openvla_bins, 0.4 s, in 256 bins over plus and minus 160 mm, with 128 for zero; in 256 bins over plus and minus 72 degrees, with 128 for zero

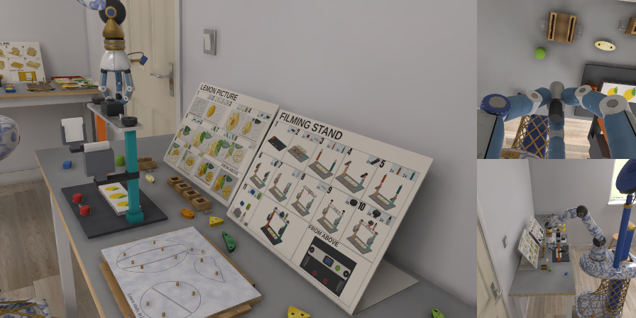R -365 -180 1211, -4 94 34, 17 34 -92, 14, tips 0 -15 145, 13 7 145, -13 8 145. Base. Camera 476, 4 -94 -33

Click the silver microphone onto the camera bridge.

160 108 38 127 149 135 0 128 128 128 128 128 128 128 128 128 128 128 128
